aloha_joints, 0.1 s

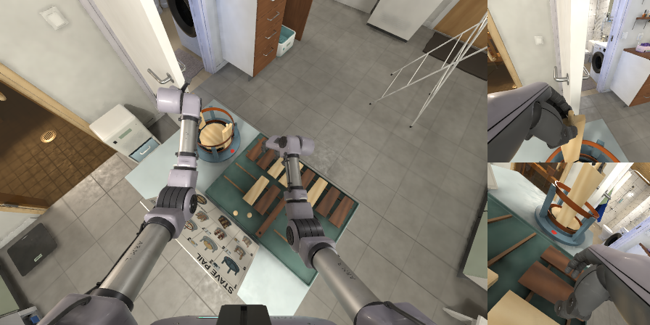R joints 23 -7 71 22 -70 -51, 574 -134 59, 0 0 -100, 65 76 0, 51, tips 15 15 124, 24 81 125, 5 81 125, -11 40 65, -27 38 59. L joints 41 -6 64 -18 -62 69, 743 234 255, 39 -37 -84, -61 -79 6, 9, tips 15 -35 124, 22 -59 125, 5 -59 125, -12 -43 56, -28 -40 51. Torso joints 569. Base. Head 0 69. Camera 216 0 856, 36 0 -93, 0 -100 0
[0.718, -0.103, 1.112, -0.320, -1.086, 1.202, 0.10, 0.015, -0.035, 0.124, 0.022, -0.059, 0.125, 0.005, -0.059, 0.125, -0.012, -0.043, 0.056, -0.028, -0.040, 0.051, 0.408, -0.117, 1.239, 0.385, -1.223, -0.897, 0.54, 0.015, 0.015, 0.124, 0.024, 0.081, 0.125, 0.005, 0.081, 0.125, -0.011, 0.040, 0.065, -0.027, 0.038, 0.059, 0.569, 0.000, 0.000, 0.000, 0.001, 1.200]

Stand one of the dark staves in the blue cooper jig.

[0.724, -0.090, 1.082, -0.311, -1.061, 1.205, 0.00, 0.017, -0.053, 0.117, 0.021, -0.048, 0.121, 0.005, -0.050, 0.121, -0.012, -0.043, 0.056, -0.027, -0.040, 0.051, 0.414, -0.115, 1.191, 0.393, -1.182, -0.915, 0.56, 0.015, 0.013, 0.124, 0.024, 0.081, 0.125, 0.005, 0.082, 0.125, -0.011, 0.040, 0.066, -0.027, 0.037, 0.060, 0.569, 0.000, 0.000, 0.000, 0.002, 1.200]
